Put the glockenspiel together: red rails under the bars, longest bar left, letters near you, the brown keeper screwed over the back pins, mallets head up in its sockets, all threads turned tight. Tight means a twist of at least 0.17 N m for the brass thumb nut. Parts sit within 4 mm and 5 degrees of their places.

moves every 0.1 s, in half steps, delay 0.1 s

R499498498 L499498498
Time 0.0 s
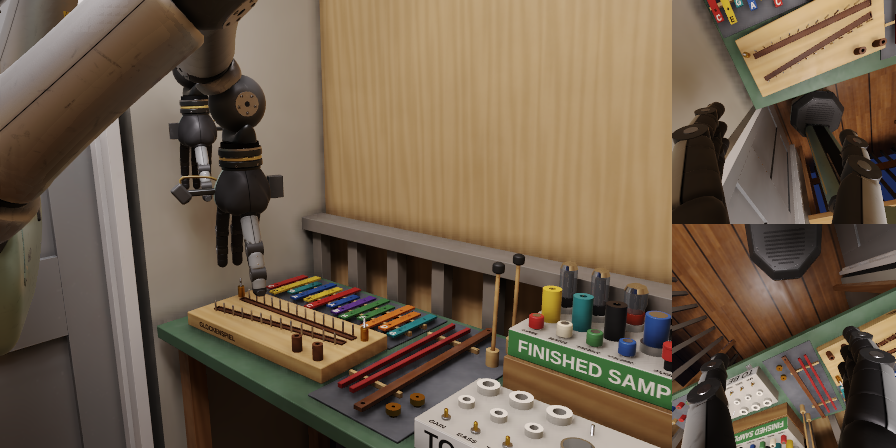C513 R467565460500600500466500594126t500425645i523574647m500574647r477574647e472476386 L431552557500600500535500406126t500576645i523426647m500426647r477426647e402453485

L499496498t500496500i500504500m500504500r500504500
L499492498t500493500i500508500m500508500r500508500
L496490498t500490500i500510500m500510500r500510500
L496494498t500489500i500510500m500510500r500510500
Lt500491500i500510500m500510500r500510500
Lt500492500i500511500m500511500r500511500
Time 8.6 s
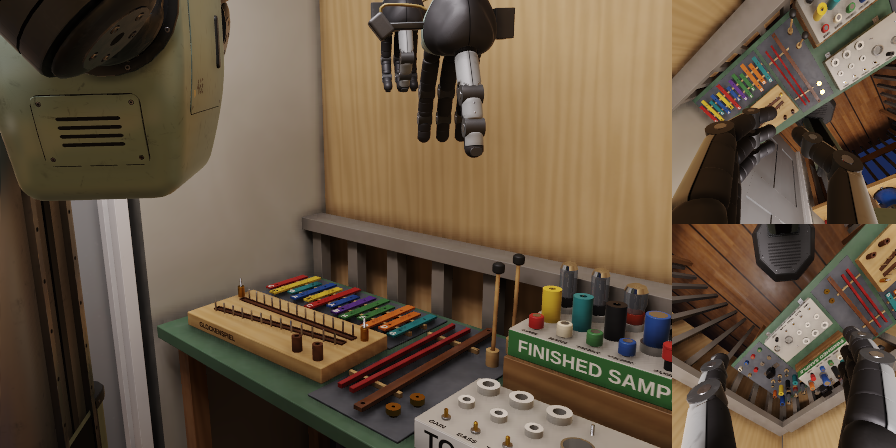C513 R533515420500600500497500600126t500425645i523574647m500574647r477574647e515426348 L530503524501600500505500400017t500518645i523483647m500483647r477483647e474399470

L512530521503494495500e542516504
L515534527503492495500e547520510
R499500498 L517540533505492493500e552524509
L517544535506492492500e556528510
L514546541508490491500e559534511
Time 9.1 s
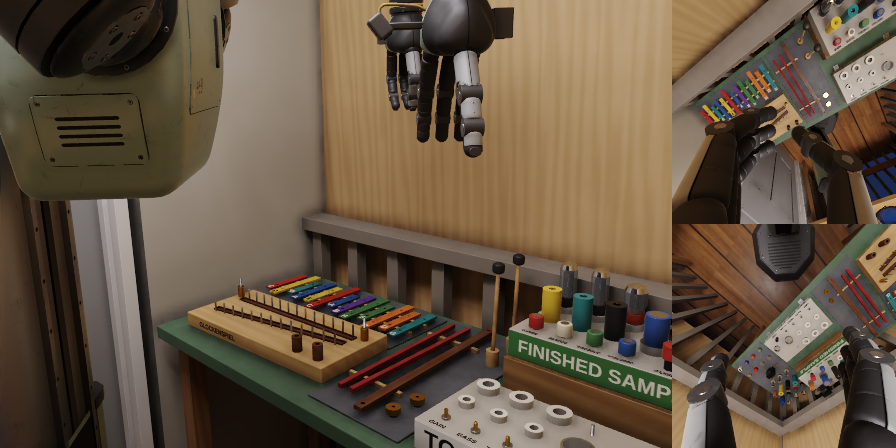C513 R533515420500600500497500600126t500425645i523574647m500574647r477574647e515426348 L535513533506600504512504401017t500518645i523483647m500483647r477483647e488406472

L513550547508490491500e563540510
L512552548509490489500e564546511
L510554552511490488500e567550511
L507554557514490488500e567558511
L503552560514490488500e567564511
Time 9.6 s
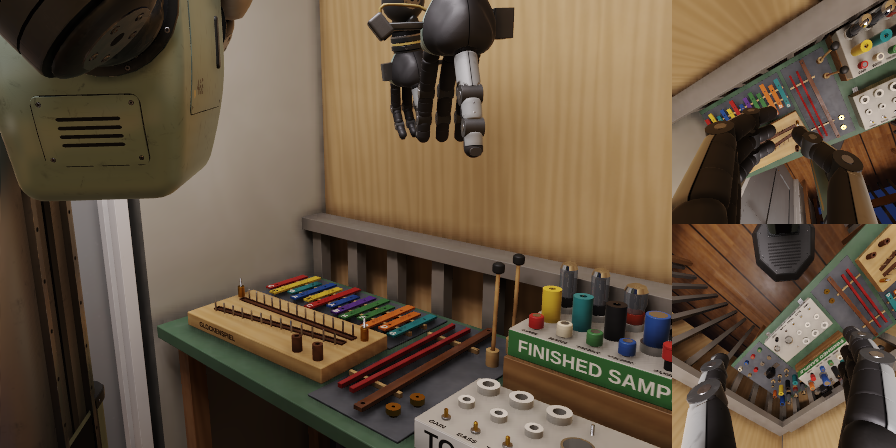C513 R533515420500600500497500600126t500425645i523574647m500574647r477574647e515426348 L538526545513598513521510403017t500518645i523483647m500483647r477483647e502415474

L500550562514492488500e566570513
L497550565517492489500e563578512
L493546566518494487500e559582511
L492540565520496486500e555588509
L489538564520496486500e552598511
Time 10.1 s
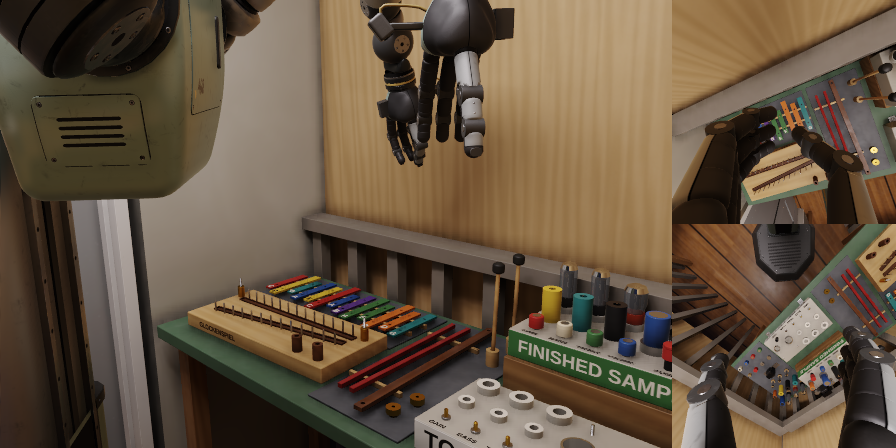C513 R533515420500600500497500600126t500425645i523574647m500574647r477574647e515426348 L539540564522594528530521407017t500518645i523483647m500483647r477483647e519434478

L488532563519498489500e543598511
L486528561521500488500e537602510
L487522556521502488500e531604508
L489518552521506488500e524606506
L491514545519508489500e515606506
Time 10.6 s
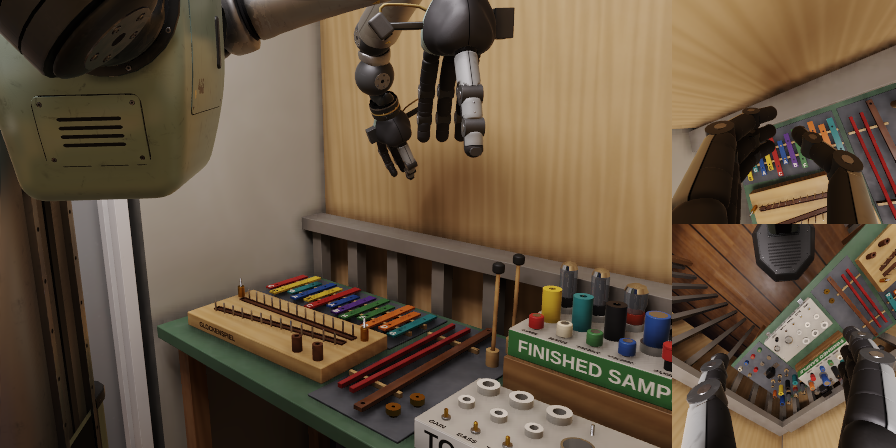C513 R533515420500600500497500600126t500425645i523574647m500574647r477574647e515426348 L537549582532584545533534412017t500518645i523483647m500483647r477483647e531461481

L491510539519510489500e508604506
L494506534517512489500e504606507
L498504525515514490500e495606507
L499506517515514490500e487598503
L501506510514516491500e483596501
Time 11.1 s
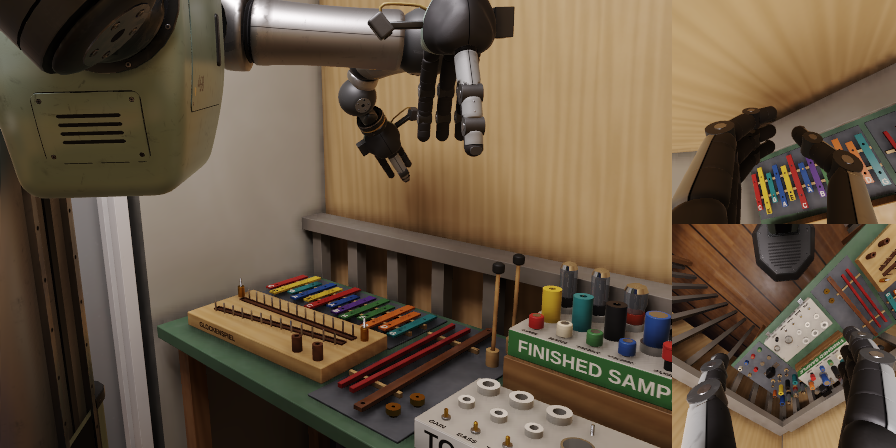C513 R533515420500600500497500600126t500425645i523574647m500574647r477574647e515426348 L536552593546571554527547416017t500518645i523483647m500483647r477483647e532495484

L502502506511518491500e480592504
L504504499509518492500e474586503
L505506493508518494500e473576502
L504506489505518493500e471572503
L504506486505518493500e467566501
